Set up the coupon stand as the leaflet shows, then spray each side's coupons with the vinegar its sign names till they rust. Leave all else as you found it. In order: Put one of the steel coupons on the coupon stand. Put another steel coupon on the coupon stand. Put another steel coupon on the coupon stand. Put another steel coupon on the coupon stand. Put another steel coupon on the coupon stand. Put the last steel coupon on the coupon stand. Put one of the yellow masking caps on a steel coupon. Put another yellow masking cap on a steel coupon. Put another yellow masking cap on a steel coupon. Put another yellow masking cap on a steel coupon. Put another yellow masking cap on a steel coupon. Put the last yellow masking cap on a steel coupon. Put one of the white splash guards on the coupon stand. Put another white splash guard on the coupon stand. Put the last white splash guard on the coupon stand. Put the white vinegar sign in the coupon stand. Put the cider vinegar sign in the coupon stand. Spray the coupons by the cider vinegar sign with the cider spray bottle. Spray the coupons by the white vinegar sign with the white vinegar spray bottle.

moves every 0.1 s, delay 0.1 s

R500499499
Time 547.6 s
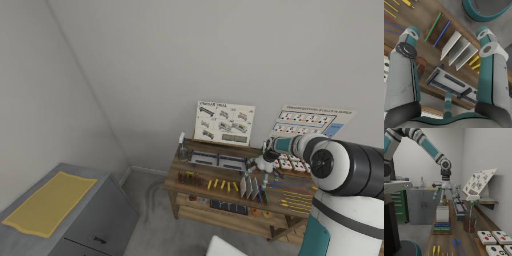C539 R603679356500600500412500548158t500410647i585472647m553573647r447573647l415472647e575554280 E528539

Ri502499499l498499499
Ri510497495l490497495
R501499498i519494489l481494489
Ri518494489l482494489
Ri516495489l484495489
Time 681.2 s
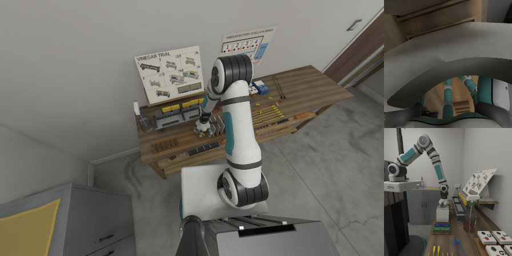C558 R520717371497600497424496435027t500480646i558481646m513519647r487518647l441481646e531562331 E495558

R501499499
Rt500504500m498498500r502498500
hold
Rt500504500m498498500r502498500
Rt500504500m499498500r501498500
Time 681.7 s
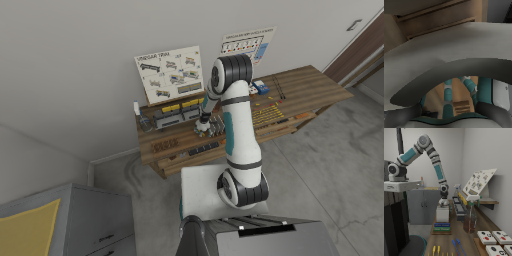C558 R520717371497600497424496435022t500483646i558481646m512517647r488516647l441481646e531562331 E495558

Rt500504500m499497500r501497500
Rt500504500m499497500r501498500
Rt500504500m498498500r502498500
Rt500505499m498498500r502498500
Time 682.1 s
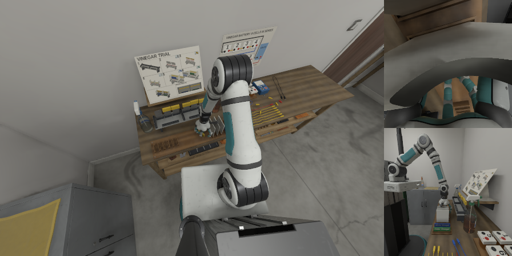C558 R520717371497600497424496435017t500487647i558481646m511515647r489514647l441481646e531562331 E495558

Rt500505499
Rt500505499
Rt500505499m499497500r501497500
hold
Rt500506499
Rt500507497
R501502499
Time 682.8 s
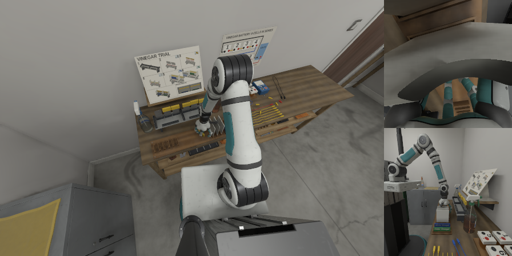C558 R520717371497600497424496435015t500489648i558481646m511515649r490515649l441481646e531561331 E495558

R501504499
Rt500504497
Rt500505497
Rt500505496
Rt500508495
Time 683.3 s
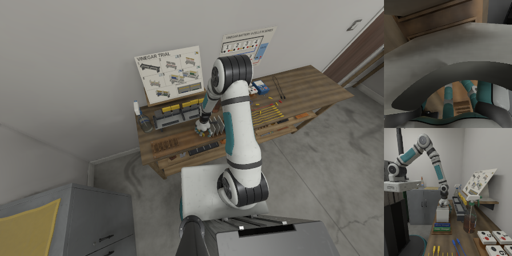C558 R520717372497600498424496435015t500491647i558481646m510516649r490515649l441481646e531562331 E495558

R501501498t500509494r500496499
R500492498500501500500m500496499
R498481499500505500500
R489470503501515501500
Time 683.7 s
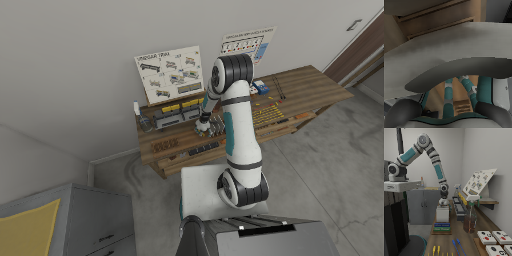C558 R520715371497600497423496436015t500492645i558481646m510517650r490517650l441481646e531561330 E495558

R477465505501524501500
R464467508501529501500
R456471511502530501500
R453473513502530501500
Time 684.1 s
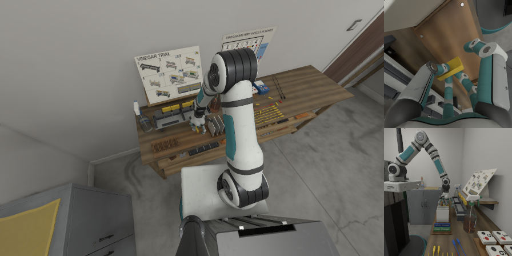C558 R508702374496600501406496467015t500493645i558481646m510517650r490517650l441481646e528553323 E495558

R453473513502530502500
R453473512501531502500
R453473512501531502500
R453473512502530503500
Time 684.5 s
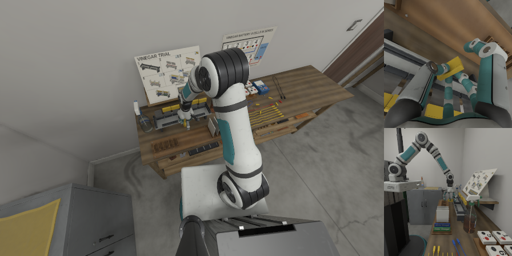C558 R487690380496600505401495511015t500493645i558481646m510517650r490517650l441481646e520551317 E495558

R453474512502530504500
R453474512501530504500
R453473512501530504500
R453473512501530504500
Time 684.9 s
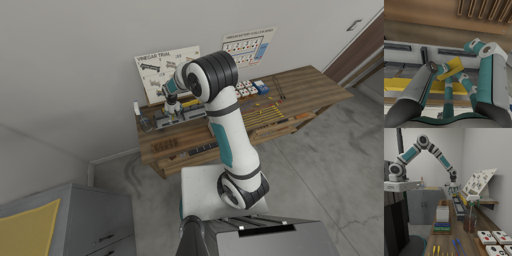C558 R467679386495599510415490552015t500493645i558481646m510517650r490517650l441481646e513551314 E495558

R453473512501530504500
R454475511502530504500
R457478511502529504500
R472492507501524504500
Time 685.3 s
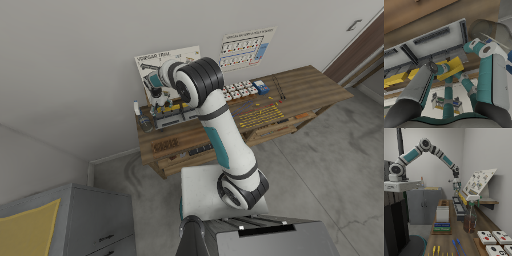C558 R446669392495599514446485583015t500493645i558481646m510517650r490517650l441481646e506555313 E495558

R487505503501516504500
R497508500501509502500
R500504499501504501500
hold
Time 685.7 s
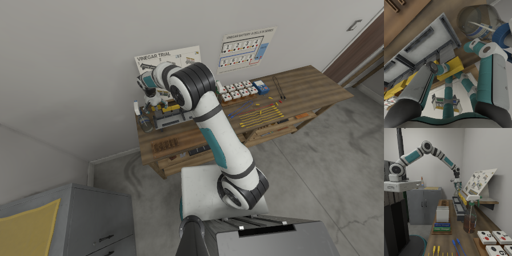C558 R440670394495599516466483593015t500493645i558481646m510517650r490517650l441481646e502559315 E495558

hold
hold
R503503499502501501500
R503509498504501501500
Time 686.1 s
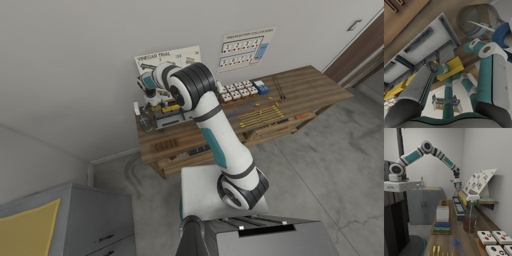C558 R440670394495598517467482593015t500493645i558481646m510517650r490517650l441481646e502559315 E495558

R503513498
R502515498
R501515499
R501512500
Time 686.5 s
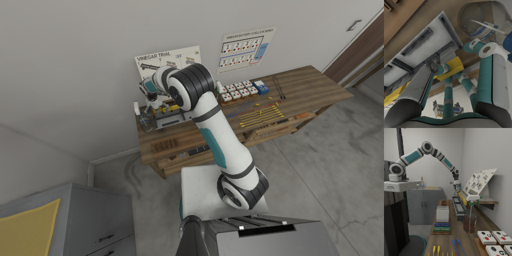C558 R441676394494598520467479592015t500493645i558481646m510517650r490517650l441481646e501560315 E495558

R501507499
R501503499
hold
hold
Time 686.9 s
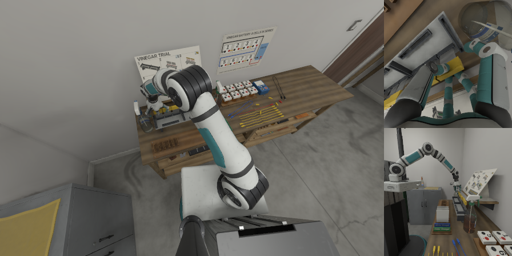C558 R441680394494598520467479592015t500493645i558481646m510517650r490517650l441481646e500562316 E495558

Rt500496500m503501500r496501500
Rm505500500r495500500
Rm506499500r494500500
Rt500496500m505500500
Rt500496500m499500499r500500499
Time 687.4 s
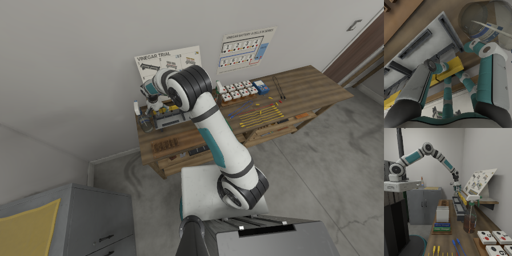C558 R441680394494598520467479592021t500489645i558481646m514517650r486517650l441481646e500562316 E495558

Rt500496500m497500499r503500499
Rt500496501m496499499r504499499
Rm497498498r503499498
Rt500498501
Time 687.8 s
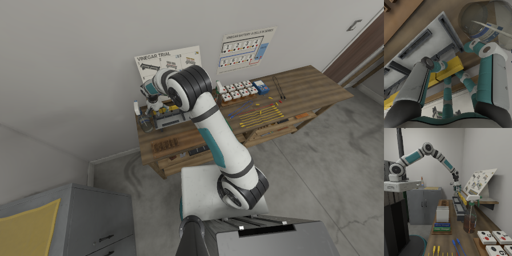C558 R441680394494598520467479592023t500484645i558481646m513517649r487517649l441481646e500562316 E495558

Rr501499499
Rm499499499r501499499
hold
R501497499
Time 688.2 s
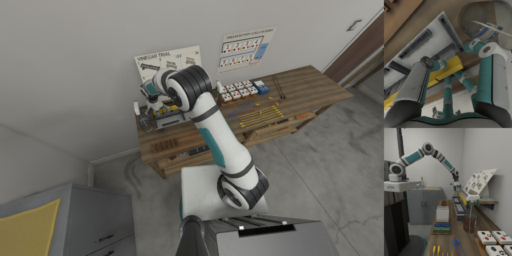C558 R441680394494598520467479592021t500483646i558481646m511515647r489516647l441481646e500562316 E495558

R501488499
R503478499500499500500t500499500
R511471498500493500500
R521470496499487499500
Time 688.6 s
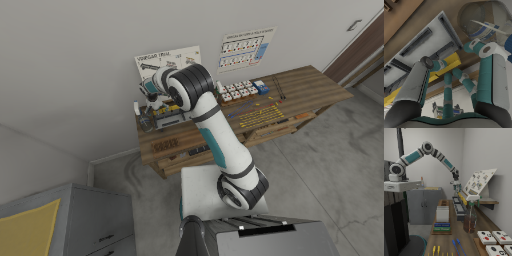C558 R441675394494598520467479592020t500482646i558481646m511515647r489515646l441481646e501560315 E495558

R537480494499483498500
R551494492499482498500
R557501492499482499500
R557502492499482499500
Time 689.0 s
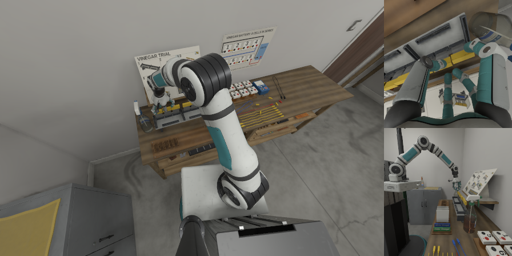C558 R455667392492598518447481582020t500482646i558481646m511515647r489515646l441481646e511550311 E495558

R556502491499482499500
R556502491499481499500
R556501491499481498500
R557501492499482498500
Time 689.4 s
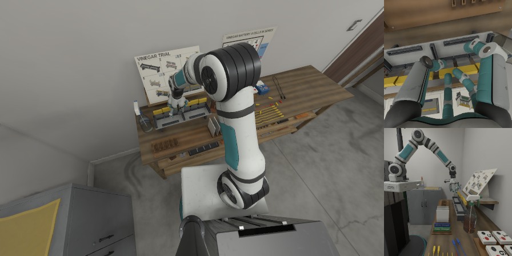C558 R479669388488598514426482565020t500482646i558481646m511515647r489515646l441481646e522544308 E495558

R557502492499482498500
R556502491499481498500
R556502491499481499500
R556501491499482499500
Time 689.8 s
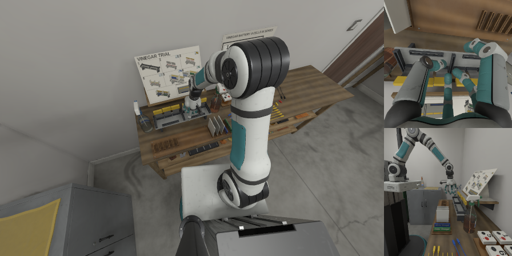C558 R502670384487599509411484543020t500482646i558481646m511515647r489515646l441481646e532540305 E495558

R557502492499482498500
R556502492499481498500
R556502491499481498500
R556502491500482498500
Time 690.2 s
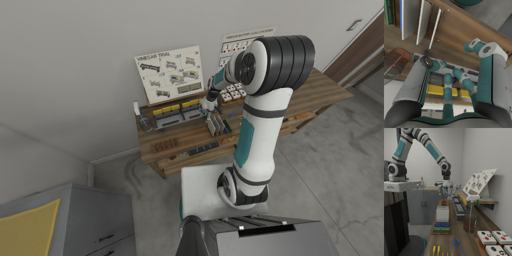C558 R526671381486599504403486517020t500482646i558481646m511515647r489515646l441481646e541539305 E495558

R556502491500482498500
R554505492499481499500
R545514494499481499500
R532522496499482499500
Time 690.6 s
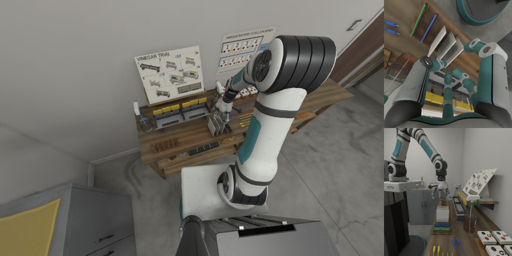C558 R549673377487599499401487490020t500482646i558481646m511515647r489515646l441481646e549539305 E495558

R518524497499486499500
R507520498500491499500
R502512498500495500500
R501505498
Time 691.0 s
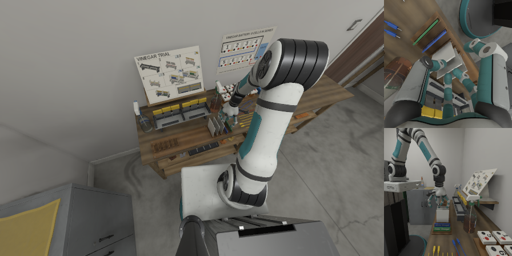C558 R559682376488599496405488470020t500482646i558481646m511515647r489515646l441481646e553544312 E495558

R501501499
hold
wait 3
R499499499
hold
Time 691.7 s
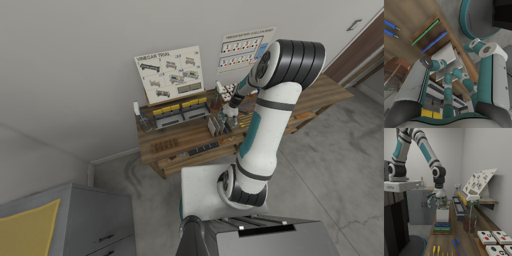C558 R559684376488599495406487469020t500482646i558481646m511515647r489515646l441481646e554544313 E495558

hold
hold
R500506499501500500500
R500513499
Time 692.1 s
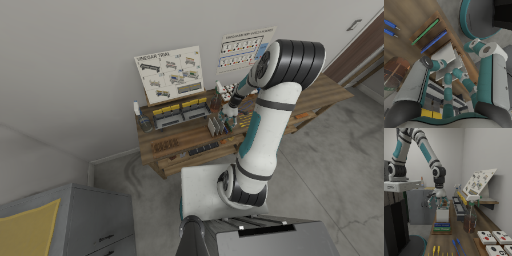C558 R558684376488599495406487469020t500482646i558481646m511515647r489515646l441481646e554544313 E495558

R500517499
R500517500501500499500
R500516499
R500513498
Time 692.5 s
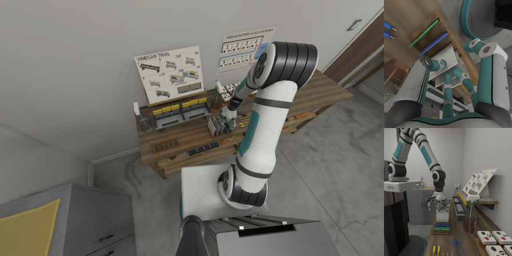C558 R558690376489599496406488468020t500482646i558481646m511515647r489515646l441481646e554547317 E495558

R500507499
hold
hold
hold
Rt500506500m497497500r502496500
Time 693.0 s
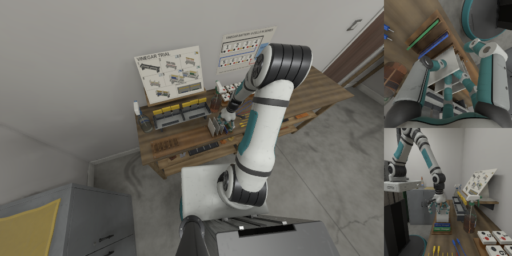C558 R558694376489599497406489468020t500482646i558481646m511515647r489515646l441481646e554549319 E495558

hold
Rt500506500m497497500
Rt500506500m498496500r503497500
Rt500506499m497496499r503496499
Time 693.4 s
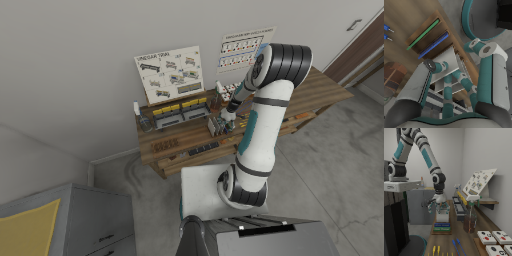C558 R558694376489599497406489468011t500488646i558481646m508512647r491512647l441481646e554549319 E495558

Rt500505499m497495498r503496499
Rm496495497r504495497
Rt500504499m496494497r504495497
Rt500506498r504495497
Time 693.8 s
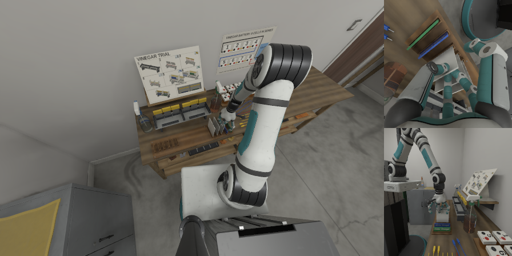C558 R558694376489599497406489468004t500492646i558481646m507509646r493509646l441481646e554549319 E495558

Rt500507497
Rt500508496m496496497r504496497
Rt500508496
Rt500508495
hold
R501498499
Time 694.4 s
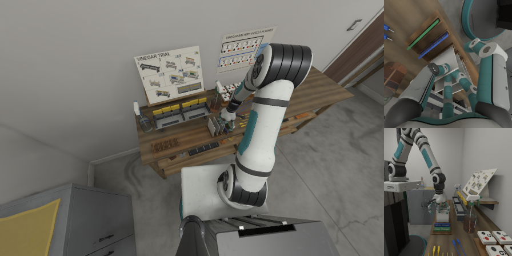C558 R558694376489599497406489468003t500493646i558481646m507509647r493509647l441481646e554549319 E495558

R501491499
R500483499
R500475499
R500469500
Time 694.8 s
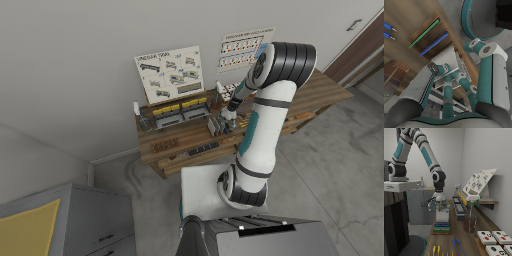C558 R558689376489599497406489468003t500494646i558481646m507509647r493509647l441481646e554547317 E495558

R496462506500499499500
R491458513501499497500
R486457519501500496500
R484458522501500496500
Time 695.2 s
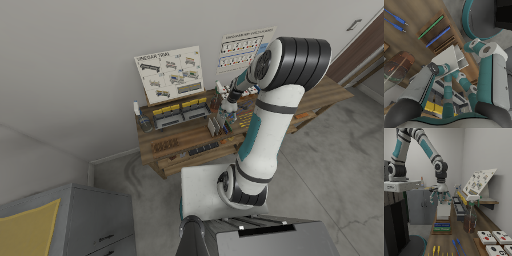C558 R556675379491600497406491468003t500494646i558481646m507509647r493509647l441481646e551541309 E495558

R484458524502500495500
R484461524502500496500
R481477529500500500500
R478496535498500504500
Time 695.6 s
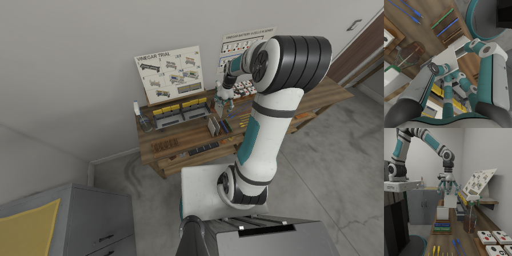C558 R549656391498600500405498468003t500494646i558481646m507509647r493509647l441481646e546539305 E495558

R479511535498500506500
R483516528499500506500
R490515515
R497511504
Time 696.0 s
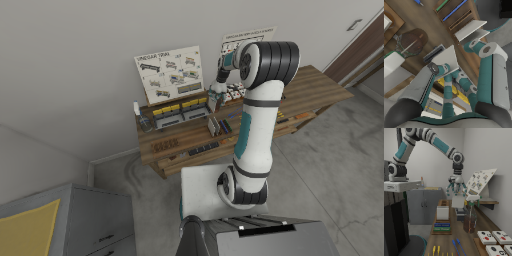C559 R540661404491600496406490468003t500494646i558481646m507509647r493509647l441481646e545546316 E495558

R500508499
R501506499
hold
R501501499
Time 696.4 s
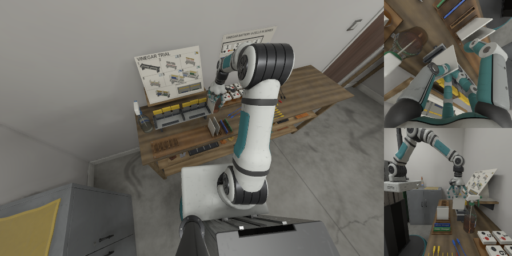C558 R539665405491600497406490468003t500494646i558481646m507509647r493509647l441481646e545549320 E495558

R501501499
hold
hold
hold
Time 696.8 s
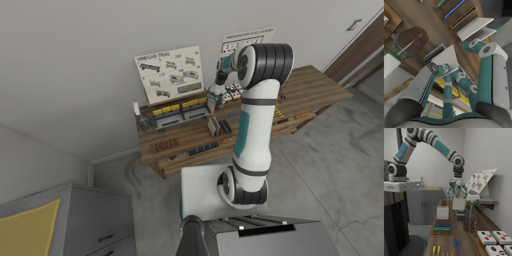C558 R539665405491600497406490468003t500494646i558481646m507509647r493509647l441481646e545549320 E495558

R498501506501500501500
R496504512503500501500
R495504516
R495502516501501500500
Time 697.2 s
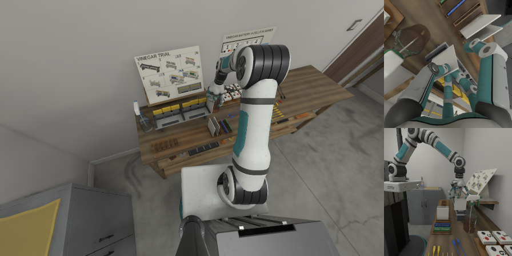C558 R538667408490599499406490468003t500494646i558481646m507509647r493509647l441481646e544550321 E495558

R496503514
R497505511
R498508506
R499511501
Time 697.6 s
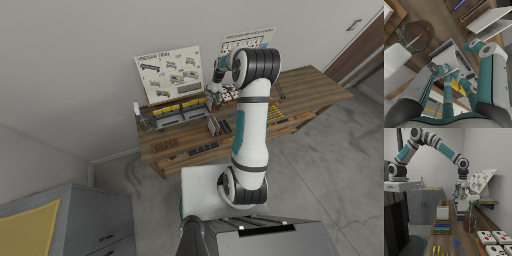C558 R536669414490600499406491468003t500494646i558481646m507509647r493509647l441481646e544555326 E495558

R501512499
R501511498
R501507499
R501503499
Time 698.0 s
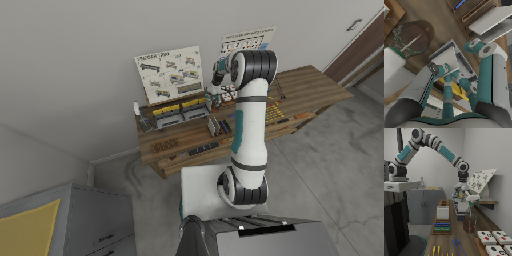C558 R536674414490600500406490468003t500494646i558481646m507509647r493509647l441481646e544557328 E495558

R501500499
hold
hold
Rt500494500m502503500r498503500
hold
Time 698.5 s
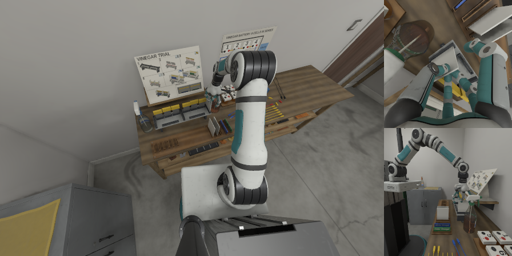C558 R536675415490600500406491468003t500493646i558481646m507509647r493509647l441481646e544557329 E495558

Rm502503500r498503500
Rt500494500m502503500r498503500
Rt500493500m503503500r498503500
hold
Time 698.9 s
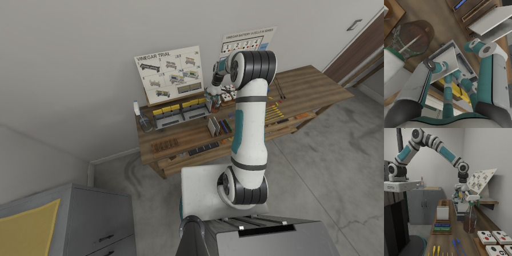C558 R536675415490600500406491468014t500486646i558481646m509513646r491513646l441481646e544557329 E495558

Rt500497501m501502500
hold
hold
R501489499
R501479498
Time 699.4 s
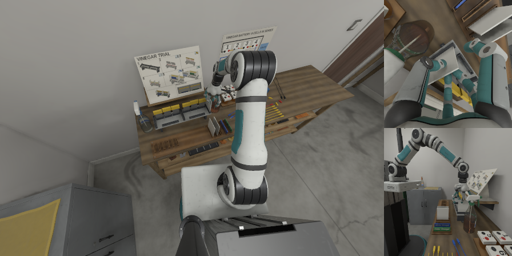C558 R536675415490600500406491468020t500482647i558481646m510515646r490515646l441481646e544557329 E495558

R503474491
R506479481
R511496469499500501500
R515515459
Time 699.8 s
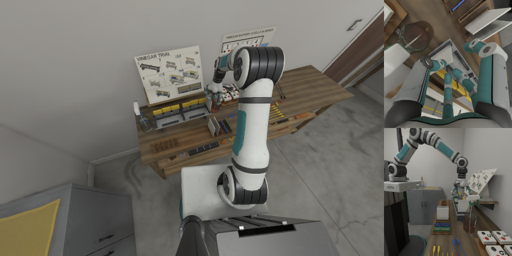C558 R537666411490600500406491468020t500482647i558481646m510515646r490515646l441481646e544552323 E495558

R517525454
R517526454499499500500
R516526454498499501500
R515524457498500501500
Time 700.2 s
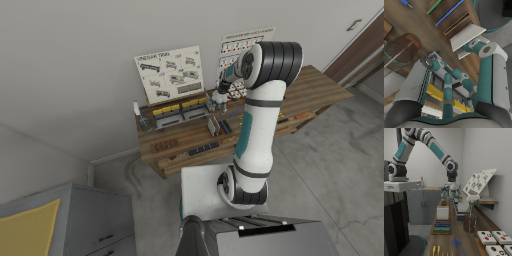C558 R543675393489599499406489468020t500482647i558481646m510515646r490515646l441481646e547546316 E495558

R512518466
R508511477
R504506488
R502503494
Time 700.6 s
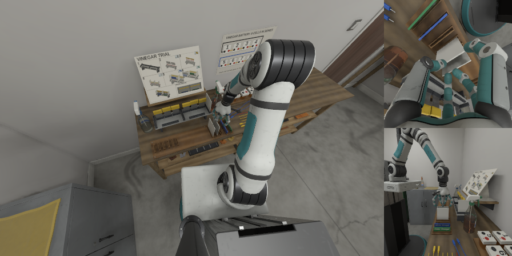C558 R548683378488599497406488468020t500482647i558481646m510515646r490515646l441481646e549544313 E495558

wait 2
R501499499
hold
R501500499
R501505499499500500500
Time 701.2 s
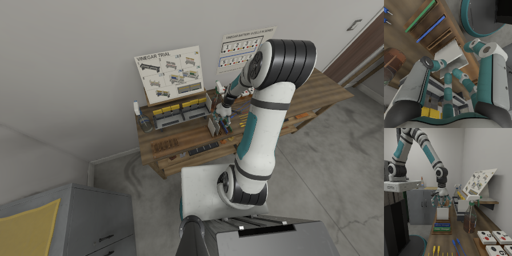C558 R548684377488599497406488468020t500482647i558481646m510515646r490515646l441481646e549544313 E495558

R501511499
R501515499
R501516499
R501515500
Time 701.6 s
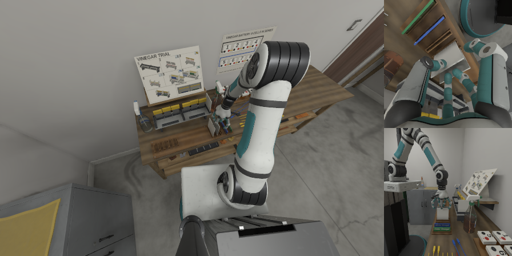C558 R549689377488599496406488468020t500482647i558481646m510515646r490515646l441481646e550546316 E495558

R501512499
R501507499
hold
hold
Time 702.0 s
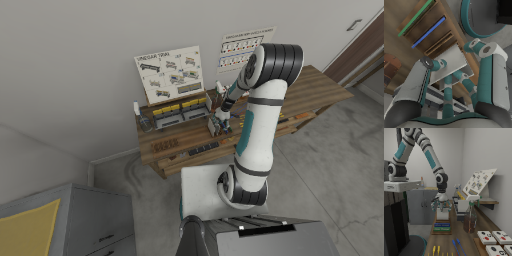C558 R549694377488599496406488468020t500482647i558481646m510515646r490515646l441481646e550549320 E495558

hold
Rt500506500m498496500r502497500
hold
Rt500506500r502497500
Rt500507500m497497500r502497500
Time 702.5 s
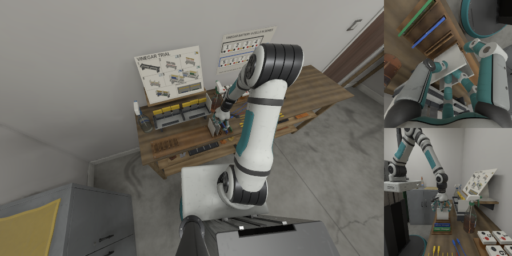C558 R549694377488599496406488468014t500486647i558481646m509513647r491513647l441481646e550549320 E495558

Rt500507499m497496499r503496499
Rm497496499r503496499
Rt500503498m496495497r504495498
Rt500504497m496494497r504495497
